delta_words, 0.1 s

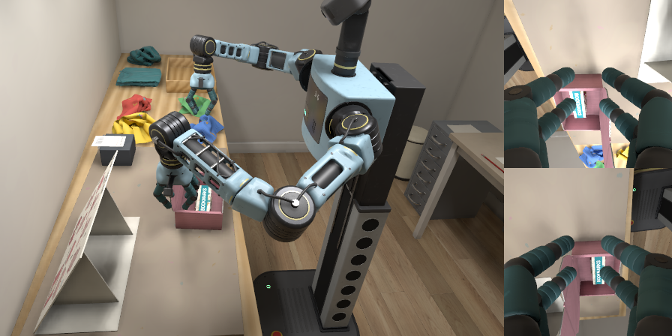R -130 614 1240, 1 98 -17, 100 -1 -2, 25, tips 19 -21 131, 19 21 131, -19 21 131, -19 -21 131. L -137 626 749, 2 99 17, -100 2 2, 26, tips 18 21 132, 19 -21 131, -19 -21 131, -19 21 131. Base. Camera 1669, 5 57 82, 100 -8 0

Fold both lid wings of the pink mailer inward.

R right 6 up 3 tipaway 0 close 1t500500500i500500500m500500500r500500500 L right 6 up 3 tipaway 0 open 1t500500500i500500500m500500500r500500500 B482508467
